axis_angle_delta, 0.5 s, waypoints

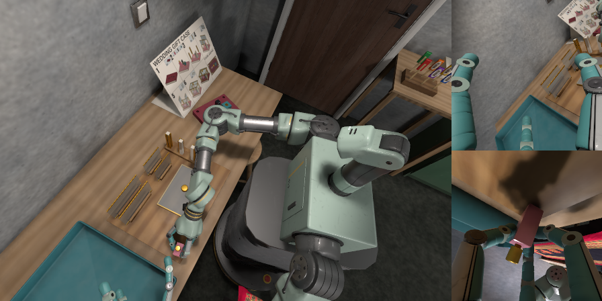R 397 228 55, 7 66 -74, -99 11 1, 23, tips 0 -25 147, 15 10 144, -12 10 145. L 458 338 321, 68 -73 -7, -73 -68 -10, 142, tips 0 82 147, 71 -41 147, -71 -41 147. Camera 332 302 928, 1 -50 -86, -96 -24 13

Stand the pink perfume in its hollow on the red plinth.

right position: -3.1 -6.8 3.4; rotation: -0.50 -0.38 0.77 16.7; gripper: 0.8; thumb: 0.0 1.0 -0.4; index: -0.1 -0.5 -0.1; middle: 0.4 -1.1 -0.3
left position: 0.0 0.0 0.0
